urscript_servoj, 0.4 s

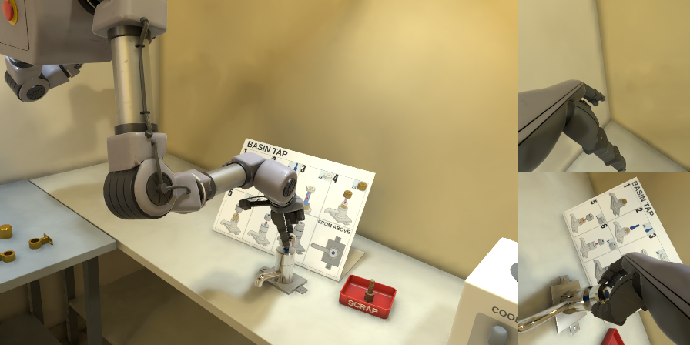R joints -19 21 108 30 -49 -40, 386 -353 124, 17 -22 -96, 79 61 0, 33, tips 15 23 124, 23 71 125, 5 71 125, -12 43 55, -28 40 51. L joints 10 33 118 6 -84 76, 536 446 427, 46 -18 -87, -52 -85 -10, 96, tips 15 12 123, 26 -105 124, 5 -106 125, -16 -106 122, -40 -102 103. Torso joints 617. Base. Camera -436 -921 671, 72 59 -36, 66 -75 8
servoj([-0.3288, 0.3705, 1.8816, 0.5149, -0.8501, -0.7025]) # right
rq_move(167) # right
set_thumb([0.015, 0.023, 0.124]) # right
set_index([0.023, 0.071, 0.125]) # right
set_middle([0.005, 0.071, 0.125]) # right
set_ring([-0.012, 0.043, 0.055]) # right
set_little([-0.028, 0.040, 0.051]) # right
servoj([0.1742, 0.5765, 2.0673, 0.0967, -1.4730, 1.3325]) # left
rq_move(0) # left
set_thumb([0.015, 0.012, 0.123]) # left
set_index([0.026, -0.105, 0.124]) # left
set_middle([0.005, -0.106, 0.125]) # left
set_ring([-0.016, -0.106, 0.122]) # left
set_little([-0.040, -0.102, 0.103]) # left
set_torso([0.617])
set_base([0.000, 0.000, 0.0000])

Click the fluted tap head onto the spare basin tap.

servoj([-0.3168, 0.3473, 1.8255, 0.5231, -0.8175, -0.7445]) # right
rq_move(206) # right
set_thumb([0.020, 0.060, 0.109]) # right
set_index([0.021, 0.051, 0.119]) # right
set_middle([0.005, 0.051, 0.117]) # right
set_little([-0.027, 0.039, 0.052]) # right
servoj([0.1733, 0.5786, 2.0677, 0.0981, -1.4727, 1.3336]) # left
